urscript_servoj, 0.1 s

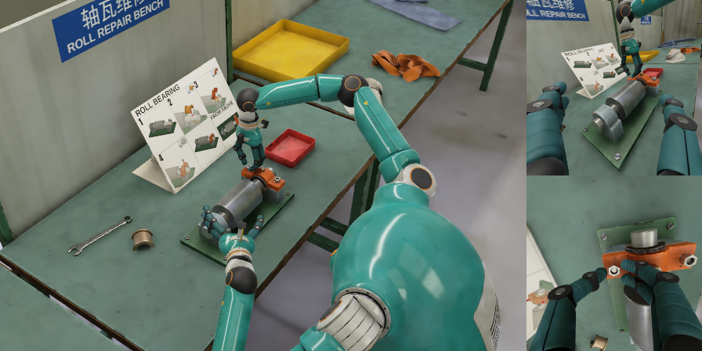R joints -41 143 61 78 -60 78 41, 551 -337 114, 0 0 -100, -96 29 0, 19, tips 0 -19 145, 12 17 146, -12 18 146. L joints 56 50 -29 138 37 -37 104, 458 -25 195, 50 -87 -7, -85 -47 -23, 126, tips 0 75 145, 12 -74 147, -12 -74 147. Torso joints 392. Base. Camera -19 957 1258, 28 -71 -65, -92 -39 2
servoj([-0.7240, 2.4943, 1.0676, 1.3550, -1.0547, 1.3609, 0.7207]) # right
rq_move(217) # right
set_thumb([0.000, -0.019, 0.145]) # right
set_index([0.012, 0.017, 0.146]) # right
set_middle([-0.012, 0.018, 0.146]) # right
servoj([0.9785, 0.8718, -0.5145, 2.4089, 0.6466, -0.6401, 1.8228]) # left
rq_move(0) # left
set_thumb([0.000, 0.075, 0.145]) # left
set_index([0.012, -0.074, 0.147]) # left
set_middle([-0.012, -0.074, 0.147]) # left
set_torso([0.392])
set_base([0.000, 0.000, 0.0000])

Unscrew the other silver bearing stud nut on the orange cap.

servoj([-0.6835, 2.5070, 1.0053, 1.3530, -1.0175, 1.3408, 1.2280]) # right
set_thumb([0.000, -0.018, 0.145]) # right
set_middle([-0.012, 0.017, 0.147]) # right
servoj([0.9807, 0.8722, -0.5132, 2.4100, 0.6474, -0.6422, 1.8239]) # left
set_base([0.000, 0.000, -0.0002])
